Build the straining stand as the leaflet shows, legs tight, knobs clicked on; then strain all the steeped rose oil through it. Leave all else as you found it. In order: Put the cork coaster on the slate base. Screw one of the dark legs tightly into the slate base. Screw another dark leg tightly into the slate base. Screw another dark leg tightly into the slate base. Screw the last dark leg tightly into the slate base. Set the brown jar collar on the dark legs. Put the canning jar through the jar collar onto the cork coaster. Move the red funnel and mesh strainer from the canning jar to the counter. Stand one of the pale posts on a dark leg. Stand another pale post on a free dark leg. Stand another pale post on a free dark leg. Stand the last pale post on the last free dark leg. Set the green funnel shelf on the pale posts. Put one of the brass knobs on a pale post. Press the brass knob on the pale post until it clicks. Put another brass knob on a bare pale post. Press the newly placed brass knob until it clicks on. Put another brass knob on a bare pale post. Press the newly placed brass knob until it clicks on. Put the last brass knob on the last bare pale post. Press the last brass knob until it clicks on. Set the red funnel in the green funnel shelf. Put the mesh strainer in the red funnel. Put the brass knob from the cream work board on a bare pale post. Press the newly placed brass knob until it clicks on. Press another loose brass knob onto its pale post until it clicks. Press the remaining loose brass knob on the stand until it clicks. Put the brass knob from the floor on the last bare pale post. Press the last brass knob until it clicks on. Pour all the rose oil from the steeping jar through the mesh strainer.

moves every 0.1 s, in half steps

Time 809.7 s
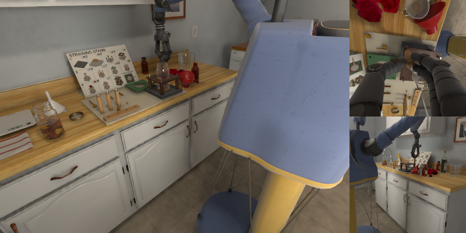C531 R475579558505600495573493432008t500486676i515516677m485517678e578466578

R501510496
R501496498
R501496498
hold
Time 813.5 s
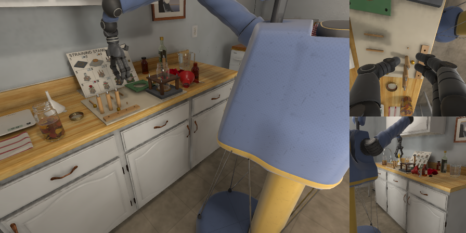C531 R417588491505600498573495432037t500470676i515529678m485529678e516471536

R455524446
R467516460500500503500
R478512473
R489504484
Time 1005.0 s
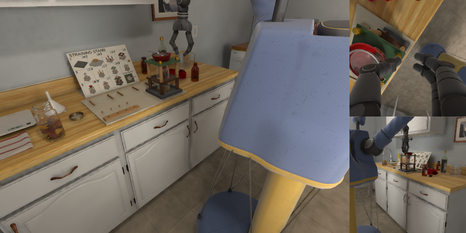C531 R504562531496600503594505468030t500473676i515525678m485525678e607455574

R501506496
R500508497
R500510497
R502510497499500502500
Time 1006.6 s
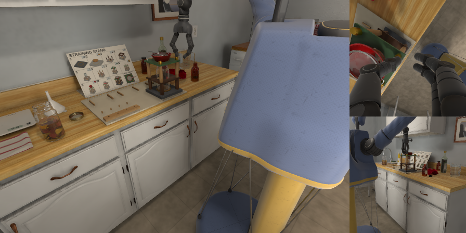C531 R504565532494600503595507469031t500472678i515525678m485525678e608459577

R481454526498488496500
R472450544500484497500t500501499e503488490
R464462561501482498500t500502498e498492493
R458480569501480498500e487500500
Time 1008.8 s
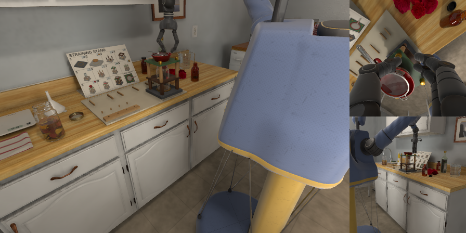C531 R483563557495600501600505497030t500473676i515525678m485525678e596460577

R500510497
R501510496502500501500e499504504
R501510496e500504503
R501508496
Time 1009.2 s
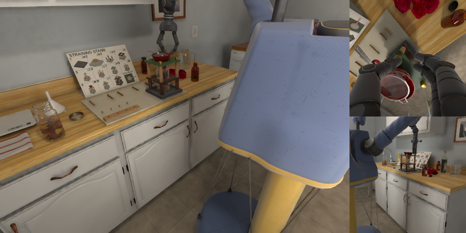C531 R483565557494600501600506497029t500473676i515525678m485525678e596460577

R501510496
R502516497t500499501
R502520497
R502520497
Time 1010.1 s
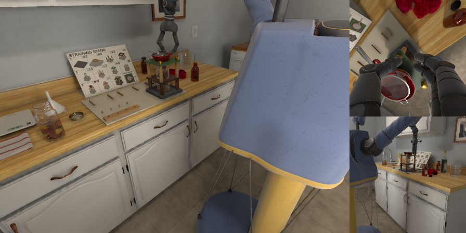C531 R483566557491600502600509497028t500474676i515525678m485525678e597461578

R500478493500496493500
R491450476500486493500
R481428448501474496500t500500499e477452455
R474430415502462497500t500501498
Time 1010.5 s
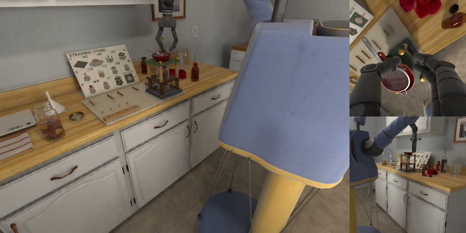C531 R481558553494600501600506507031t500472679i515525678m485525678e595456573

R466444392504454495500
R463468380504448495500t500501499
R462484378502448497500e441468448
R466496376501448498500e441474448
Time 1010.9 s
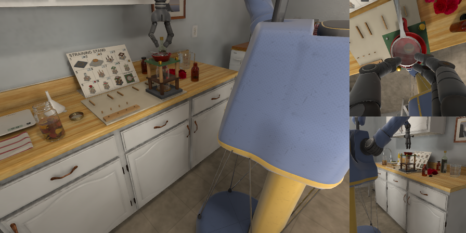C531 R474550529497600502591502541030t500473677i515525678m485525678e583446560

R465502374501448498500e439478449
R465510374501450498500e433484452
R464514375501452498500e432488451
R463522377502456501500e429494451
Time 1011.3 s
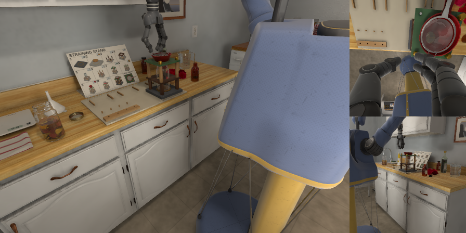C531 R467552504498600504571499571030t500473677i515525678m485525678e569441547

R463528377502458501500e427498450
R463532380502460501500e424502448
R462538381500462500500e423506447
R461546385500464500500
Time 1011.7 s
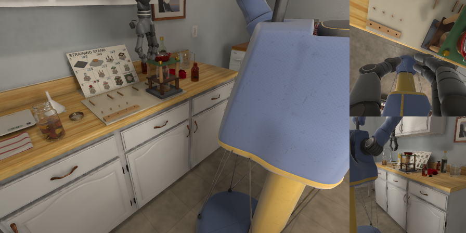C531 R459559479497600505547497588030t500473677i515525678m485525678e553440534

R461550388502468501500
R463552397500472503500
R467550408499478502500
R474544425499482502500e445522461
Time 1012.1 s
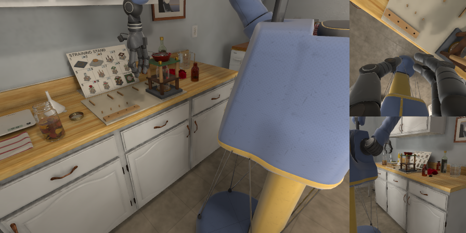C531 R452570458497600505528496596030t500473677i515525678m485525678e536444521

R477538440499486502500e456518465
R483528457500490503500
R488520469
R496510482499498502500
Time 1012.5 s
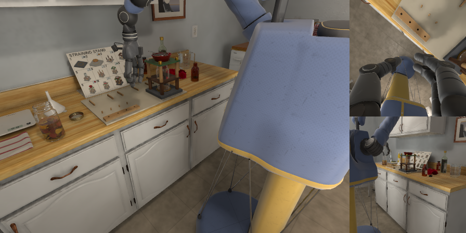C531 R448577448496600505521496598030t500473677i515525678m485525678e529446514

hold
hold
hold
hold
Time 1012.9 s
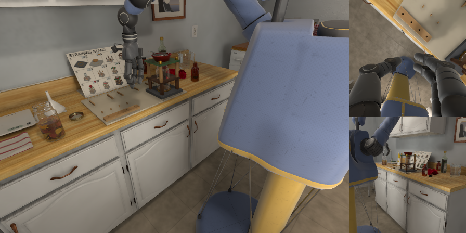C531 R448578447495600505520497598030t500473677i515525678m485525678e528447514

B498500500
B491500500
B480500500
B469500500
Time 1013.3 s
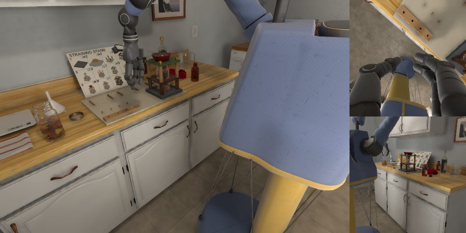C531 R450578446496600504520497598030t500473677i515525678m485525678e532447512

R508494493 B460500500
B451499500
B443499500
B437500500
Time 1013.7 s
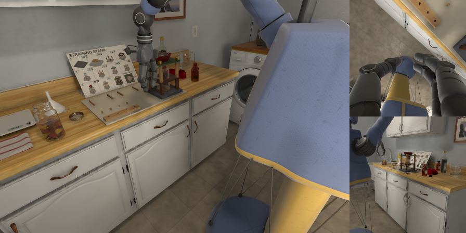C531 R467578435495600505520497598030t500473677i515525678m485525678e548446502

B433500500
B431500500
B429500500
B430500499
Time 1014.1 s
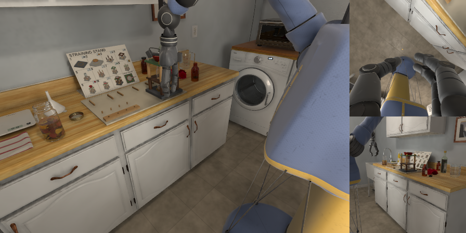C531 R491578419495600505520496598030t500473677i515525678m485525678e572447486

B432500500
B436500500
B441500500
B448500500
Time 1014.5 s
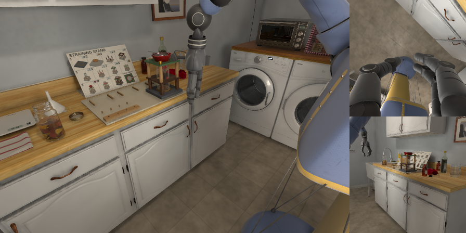C531 R514578405495600505520496598030t500473677i515525678m485525678e594447472

B457500500
B466500500
B476500500
B487500500
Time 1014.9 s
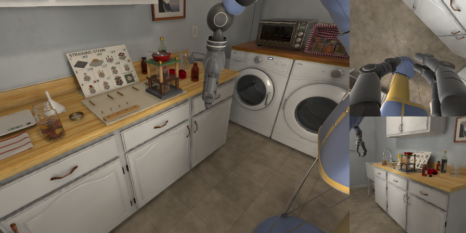C531 R526578397495600505520496598030t500473677i515525678m485525678e607447464

hold
hold
hold
hold
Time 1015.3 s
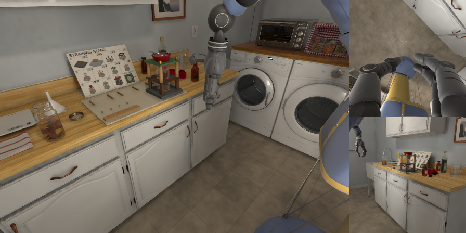C531 R526578396495600504520497598030t500473677i515525678m485525678e608447463

hold
R502500497
R500506497e496512502
R500516497e497520500
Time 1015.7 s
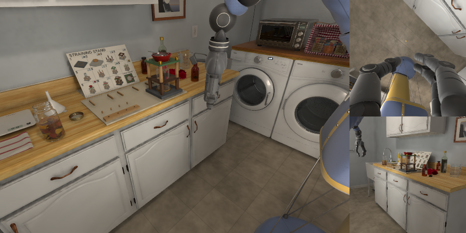C531 R527578396495600505520497598030t500473677i515525678m485525678e608447463

R500522497e497528500
R501528498e497534500
R502536497e497540500
R501544496e494546501
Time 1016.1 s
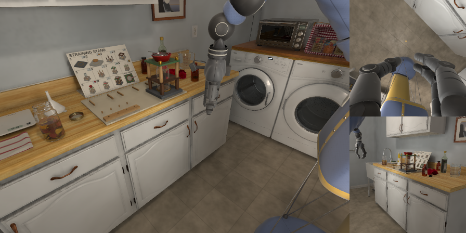C531 R527585396495600505520496598030t500473677i515525678m485525678e608454463

R500550497e492550501
R500552497e492550501
R502546497e496548502
R502542497e496546502
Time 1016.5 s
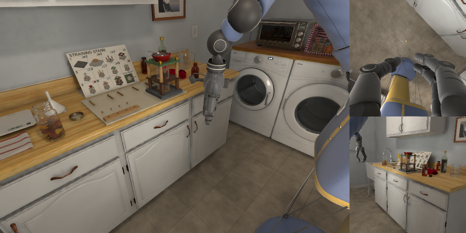C531 R527596396495600505520496598030t500473677i515525678m485525678e607463463

R502538497e499544502
R500538497e497544500
R500536497e499544502
R500540497e497546500
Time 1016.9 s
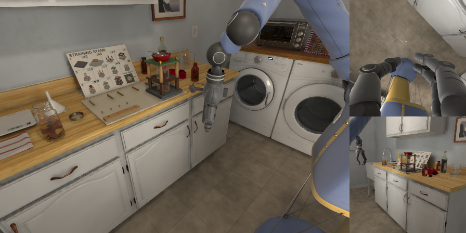C531 R527604396495600505520497598030t500473677i515525678m485525678e607472463

R501544496e497548500
R502546497e496548502
R501542498e496546502
R500538497e497544500
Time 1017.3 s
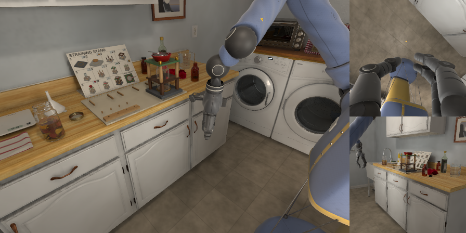C531 R527613396495600505520497598030t500473677i515525678m485525678e607481463

R500538497e498544499
R501538496e500544500
R501542498e499546502
R501544498e496548502
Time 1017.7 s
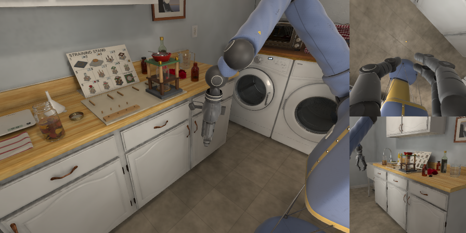C531 R527622396495600505520497598030t500473677i515525678m485525678e607490463

R501542498e496546502
R501538496e497544500
R501540496e497546500
R500542497e497548500
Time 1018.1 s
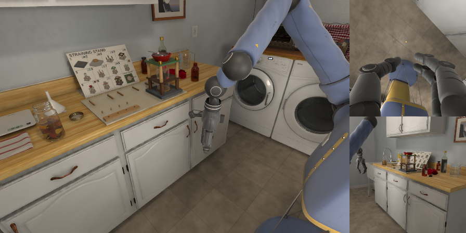C531 R527631396495600505520497598030t500473677i515525678m485525678e607499463

R501542498e497548500
R501542498e499546502
R501542498e497546500
R500544497e496546502
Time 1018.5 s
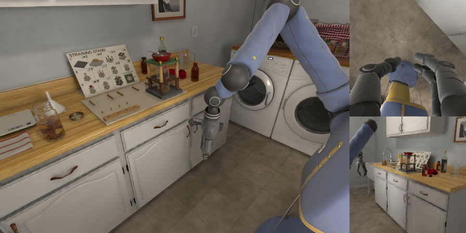C531 R527640396495600505520497598030t500473677i515525678m485525678e607509463

R500542497e496546502
R500540497e497544500
R502538497e499544502
R502540497e497544500
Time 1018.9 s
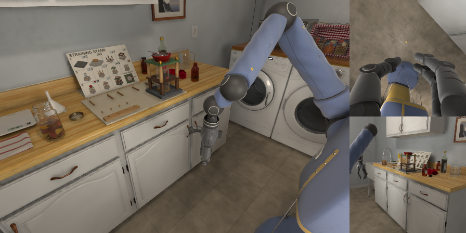C531 R527649396495600505520497598030t500473677i515525678m485525678e607517463

R501538498e497544500
R500532497e500540500
R500524497e504536498
R500518497e503526500
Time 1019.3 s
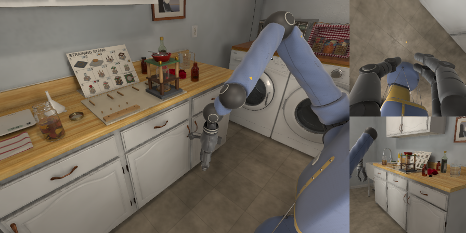C531 R527656396495600505520497598030t500473677i515525678m485525678e608525463

Re499516502
R501502498
hold
hold
R500500497
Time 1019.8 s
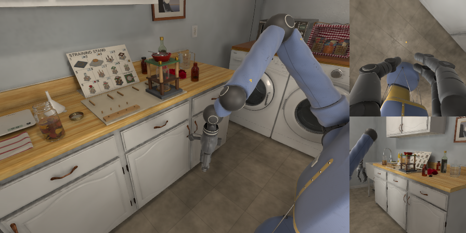C531 R527658396495600505520497598030t500473677i515525678m485525678e608527463

hold
R500514497
R500540497
R498574499
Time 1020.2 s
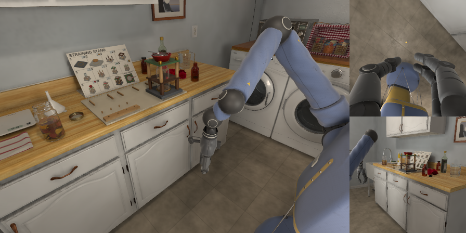C531 R527663396495600505520496598030t500473677i515525678m485525678e606529463

R498602499e445550506
R498620499e436560505
R498626499e433568502
R498628499e433574502
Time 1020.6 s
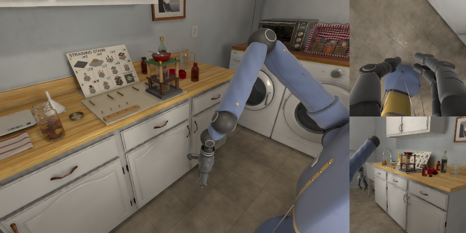C531 R526688396496600505520496598030t500473677i515525678m485525678e593540464

R500630500e433578499
R500628500
R500628497
R498628499
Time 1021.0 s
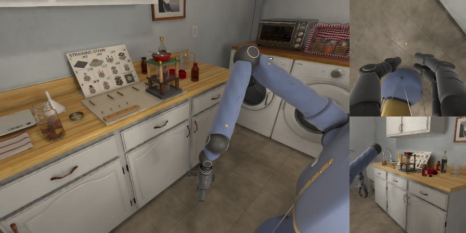C531 R526716396496600504520497598030t500473677i515525678m485525678e580557463

R500628500e443590489
R500628500e445590486
R498628499
R499628502
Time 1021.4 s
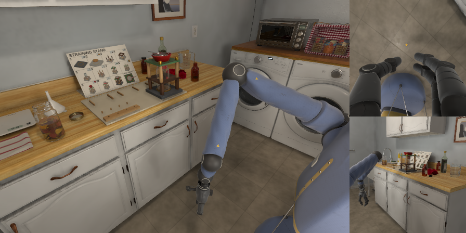C531 R526743396496600504520496598030t500473677i515525678m485525678e568576461

R499628502
R499628502e459604481
R497628500502500501500
R500628500
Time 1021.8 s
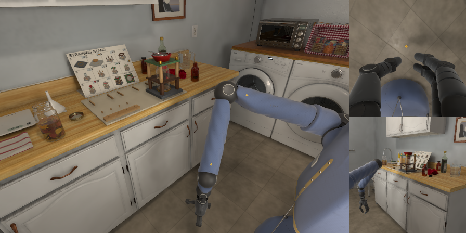C531 R525767396496600505520496598030t500473677i515525678m485525678e559598457

R499626502
R499628502
R499628502e482612481
R499626502e485608476
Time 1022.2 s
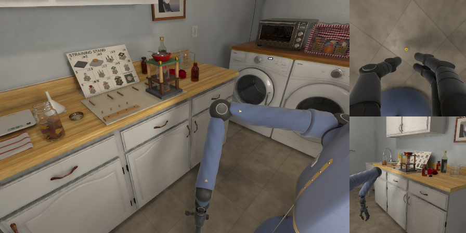C531 R525798397496600505520496598030t500473677i515525678m485525678e554621454

R499624502
R499616502e502622501
R500608500e516640532
R500590500e529638552
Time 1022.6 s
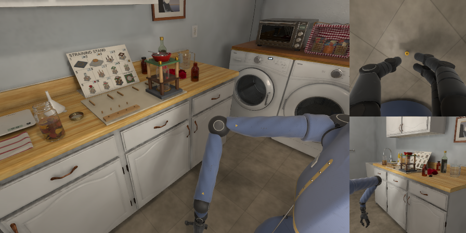C531 R524821396496600505520496598030t500473677i515525678m485525678e555646454

R500576503e533628545
R502568501e537618538
R502566501e539612532
R500556503e538600526
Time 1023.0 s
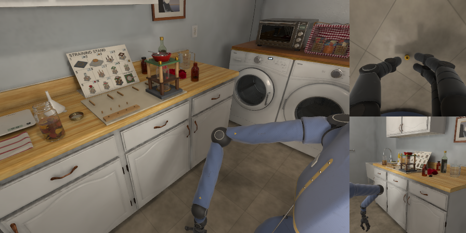C531 R524836396496600504520496598030t500473677i515525678m485525678e562671462

R502544501e534580518
R500526500e524554511
Re512526507
R500500500
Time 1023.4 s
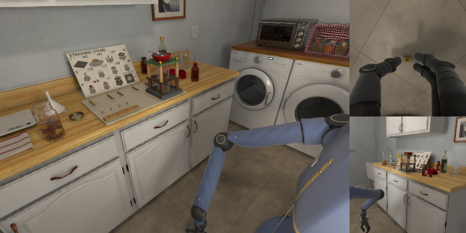C531 R524841397495600505520496598030t500473677i515525678m485525678e567682465

hold
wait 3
R499498502
hold
hold
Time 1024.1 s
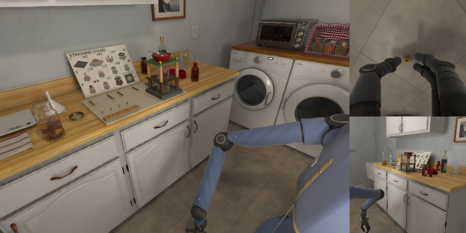C531 R524841397495600505520497598030t500473677i515525678m485525678e567682466

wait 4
R502502501
R503506500e506514499
R503510500e508522499
R501510498e510524500
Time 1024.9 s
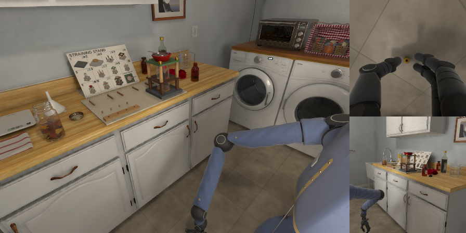C531 R524842397495600505520496598030t500473677i515525678m485525678e568684466

R504510498e510524500
R504510498e510522500
R502510501e510522503
R502510501e509522502
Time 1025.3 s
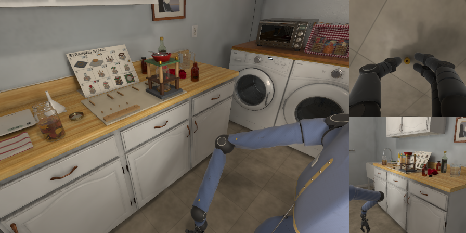C531 R525845397495600505520497598030t500473677i515525678m485525678e570688466

R503510500e510522500
R503510500e510520500
R503510500e510522500
R503510500e512524501
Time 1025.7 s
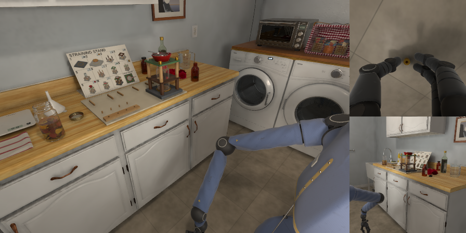C531 R525847397495600505520496598030t500473677i515525678m485525678e571692467

R501510498e513524500
R500510500e511522498
R500510500
R501510498
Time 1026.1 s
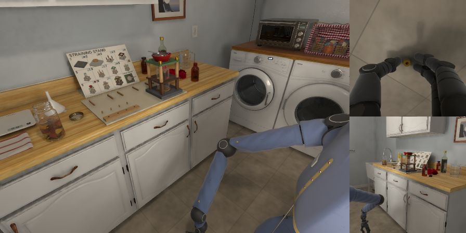C531 R525850397495600505520497598030t500473677i515525678m485525678e574696467

R501510498
R501510498e508518496
R500510500e511522498
R502510501e511522498
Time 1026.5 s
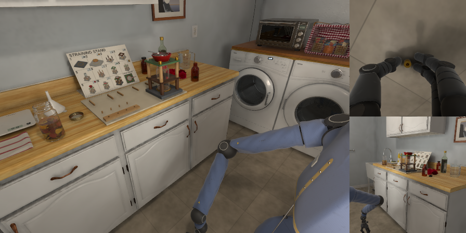C531 R525852396495600504520497598030t500473677i515525678m485525678e575699466

R499510502e510518497
R502510501e510520497
R502498501e498500499
hold
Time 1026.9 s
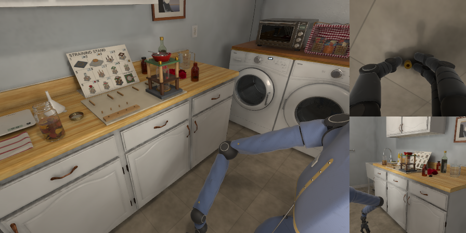C531 R525853396495600504520497598029t500474676i515525678m485525678e576700467

hold
hold
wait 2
Rt500505500i500495500m500495500
R502498501
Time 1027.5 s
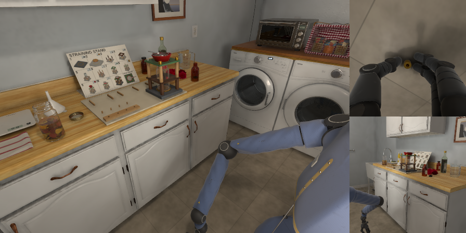C531 R525853396495600504520497598026t500475677i515523678m485524678e576700467

Rm500495500
Rt500505500i500495500m500495500
Rt500505500i500495500m500495500
Rt500505500m500495500
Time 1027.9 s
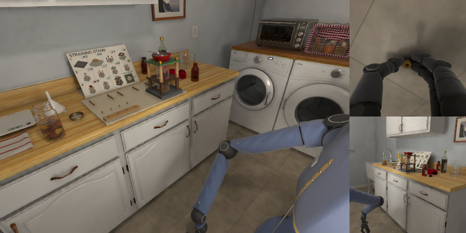C531 R526853397495600504520497598015t500481677i515518678m485518678e576700467

Rt500505500i500495500m500495500
Rt500500499i500495500m500499500
R500498500t500499500i500495500
Ri500495500m500500499
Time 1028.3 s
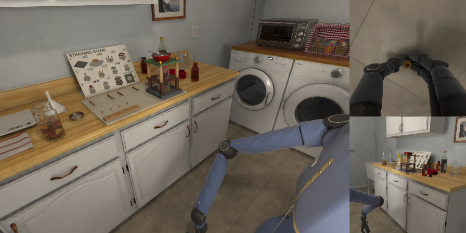C531 R526853397495600504520497598012t500481677i515512678m485517679e576700467

Ri500495500
Ri500495500
Rt500503499i500499499m500497499
Rt500506498i500499499m500495499
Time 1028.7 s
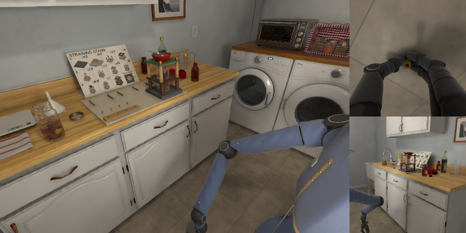C531 R526853397495600504520497598009t500481677i515508678m485517678e576700467

Rt500508497i500497498m500493498
hold
Rt500506498m500492498
Rm500492497
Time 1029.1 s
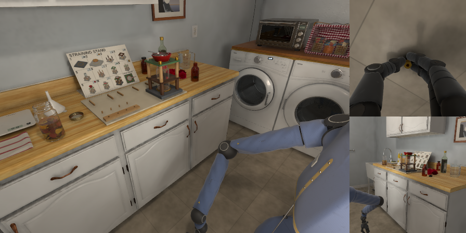C531 R526853397495600504520497598005t500484676i515506676m485517678e576700467

hold
Ri500499500m500491497
hold
R500492500
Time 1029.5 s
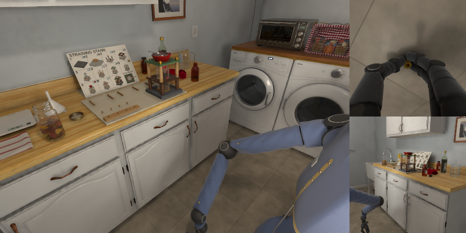C531 R526853397495600504520497598005t500484676i515505676m485517678e576700467

R500474500
R502452501
R504428508
R506410515
